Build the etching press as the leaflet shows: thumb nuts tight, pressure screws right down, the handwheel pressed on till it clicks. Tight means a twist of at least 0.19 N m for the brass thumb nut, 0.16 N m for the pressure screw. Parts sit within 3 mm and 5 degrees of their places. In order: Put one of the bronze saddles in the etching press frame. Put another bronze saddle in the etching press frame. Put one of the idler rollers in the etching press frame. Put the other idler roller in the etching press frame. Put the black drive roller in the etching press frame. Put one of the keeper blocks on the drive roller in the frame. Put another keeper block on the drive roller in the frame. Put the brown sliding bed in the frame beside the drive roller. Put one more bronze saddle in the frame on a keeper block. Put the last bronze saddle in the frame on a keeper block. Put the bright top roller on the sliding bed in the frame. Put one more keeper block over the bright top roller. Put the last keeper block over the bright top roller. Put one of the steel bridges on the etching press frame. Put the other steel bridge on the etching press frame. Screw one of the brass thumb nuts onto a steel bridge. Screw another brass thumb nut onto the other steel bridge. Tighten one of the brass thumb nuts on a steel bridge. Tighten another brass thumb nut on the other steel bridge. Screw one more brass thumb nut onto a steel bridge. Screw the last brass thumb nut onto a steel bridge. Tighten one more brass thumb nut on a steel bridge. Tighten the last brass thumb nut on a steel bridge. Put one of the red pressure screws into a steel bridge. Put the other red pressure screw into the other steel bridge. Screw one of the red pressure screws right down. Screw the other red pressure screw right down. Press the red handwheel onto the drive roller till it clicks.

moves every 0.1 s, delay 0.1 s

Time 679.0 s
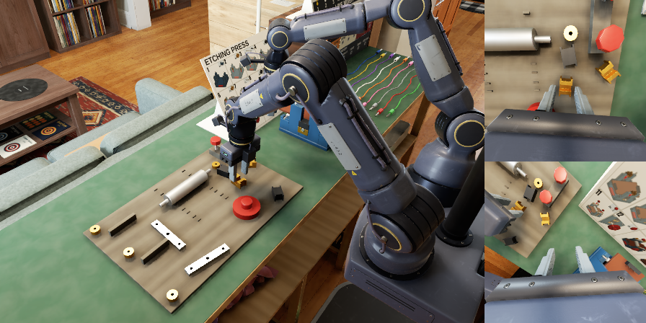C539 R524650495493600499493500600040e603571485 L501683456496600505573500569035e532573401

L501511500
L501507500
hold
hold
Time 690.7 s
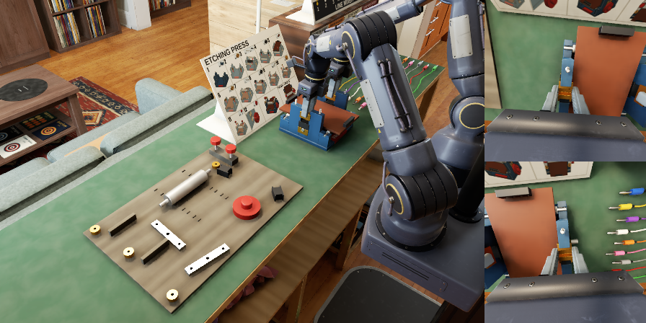C539 R584668548495600504564500577026e642565511 L557668516495600504564500577025e568574443

hold
L500499499
hold
R500499499500500500514 L500499499500500500515
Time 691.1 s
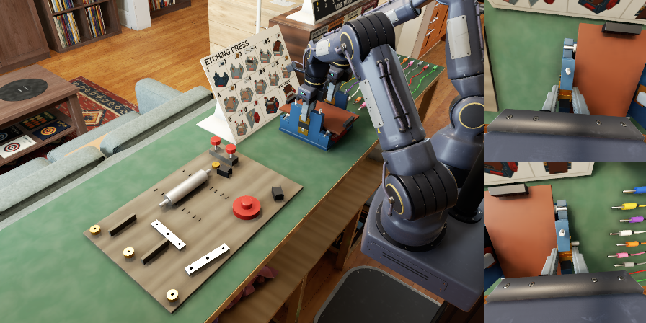C539 R584669548495600504564500577026e641565512 L557670516495600504564500577025e568574444

R500499499500500500506 L501499499500500500506
hold
hold
L500499498
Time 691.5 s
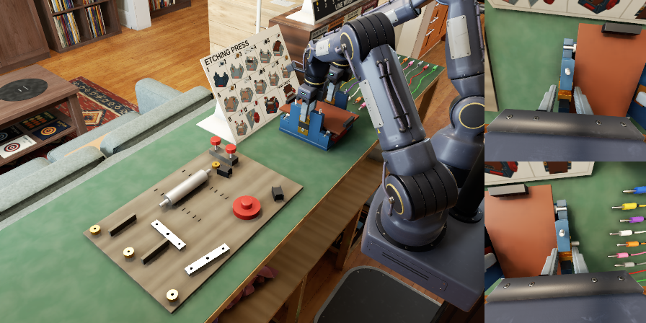C539 R584670548495600504564500577032e641565512 L557669516495600504564500577031e568574444

hold
R501497498 L500497499
R501488498 L500487499
R500476499 L500474499
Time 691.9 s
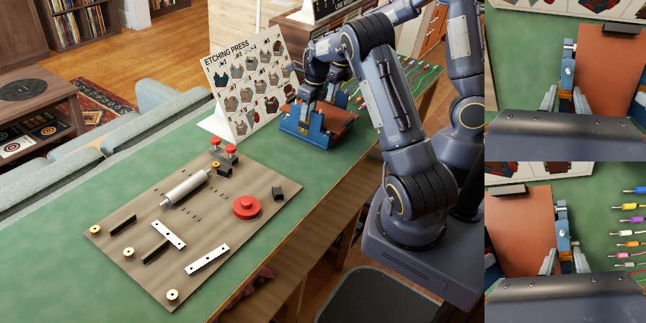C539 R584669548495600504564500577032e642564511 L557669516495600504564500577031e568574443

R500464499 L498461497501498500500
R500457499500500499500 L493455493500496500518
R501465498498500496500 L479466483500490499500
R501480498496500495500 L465484473500483499500
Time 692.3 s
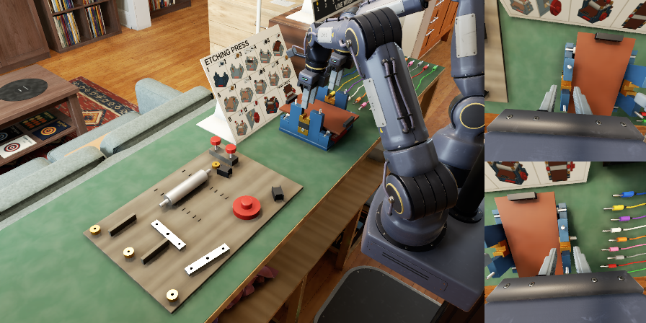C539 R584653548495600504564500577032e647561508 L555652514495600505561500579031e569569436

R500491498497500496500 L455495467500479498500
L455498466501478498500
L456499466501478499500
L456499466500478499500
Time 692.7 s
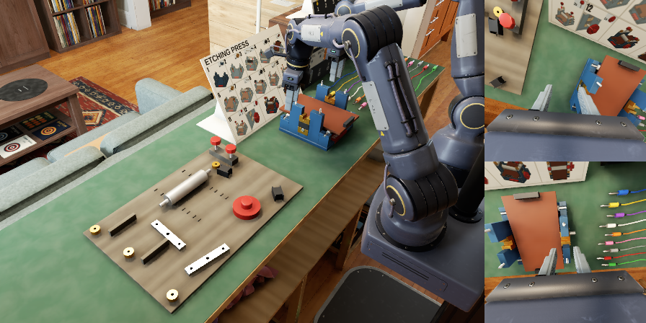C539 R584650548500600501564499577032e646562508 L536650501496600504534498594049e563566427

L456500467499479499500
L455499466500478499500
L456499466500478499500
L456499467500479499500
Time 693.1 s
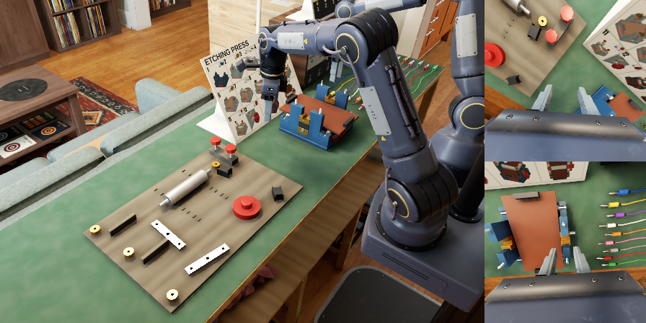C539 R584650548500600501564499577032e646562508 L517650486497600503502497600049e558566421

L455500467500479499500
L455500466500478499500
L456499466500478499500
L456499467500478499500
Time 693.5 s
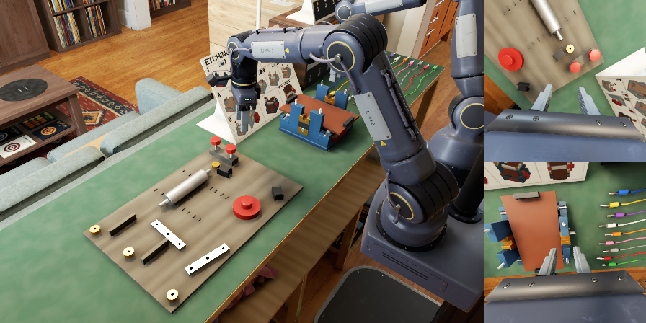C539 R584650548500600501564499577032e646562508 L498650472498600502470498595049e552569419

L457500468499479499500
L455500466499479500500
L457499467500479500500
L458499468500479500500
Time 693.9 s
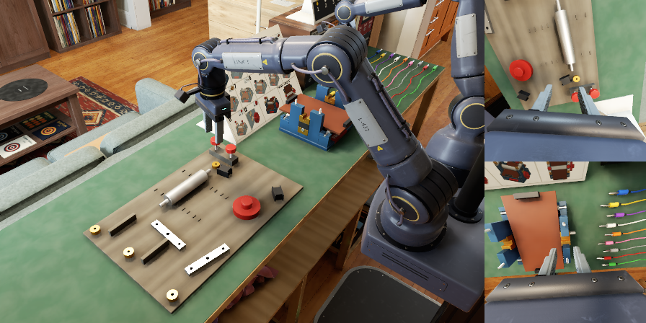C539 R584650548500600501564499577032e646562508 L479650458499600501442499581049e544575418

L464499473499482500500
L474500480499487500500
L486500488500493500500
hold
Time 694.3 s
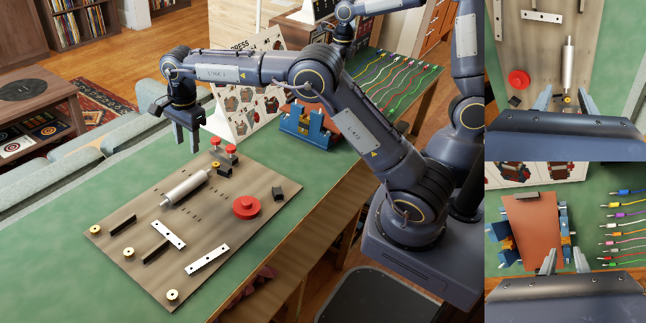C539 R584650547500600501564499577032e646562508 L464650448500600500424500565049e536582418

hold
hold
hold
hold
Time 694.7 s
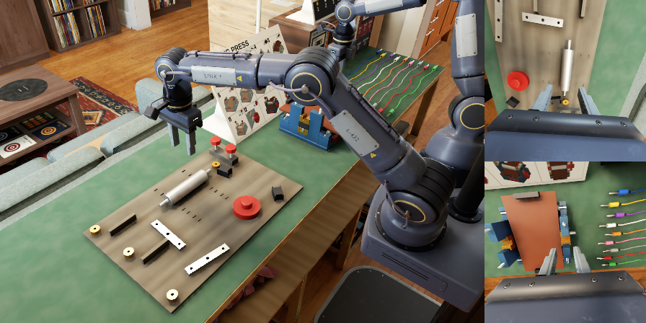C539 R584650547500600501564499577032e646562508 L464650448500600500424500565049e536582418

R502500500 L502498501
R502500501
hold
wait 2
L500511500
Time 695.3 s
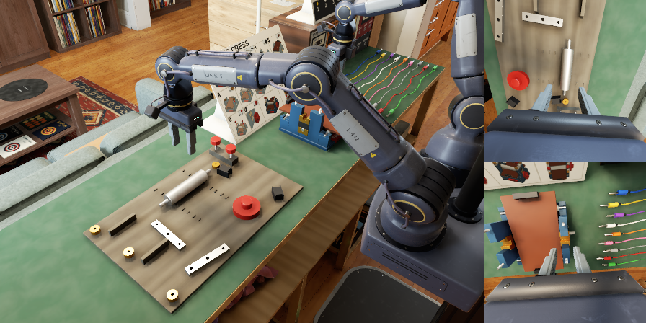C539 R584650548500600501564499577032e646562508 L464650448500600500424500565049e537582418

L500523500
L499534499
L498538499
L498535499
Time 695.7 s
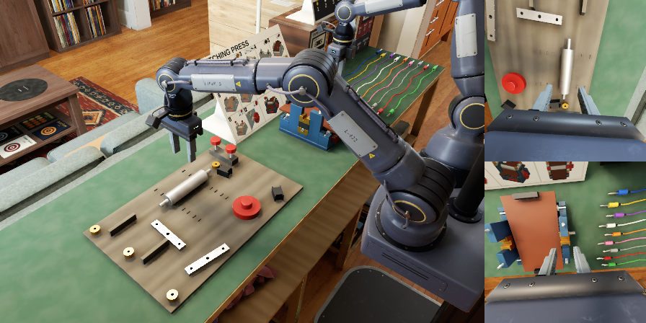C539 R584650548500600501564499577032e646562508 L464661448500600500424500565049e534586419

L499525500
L500513499
L501504499
hold
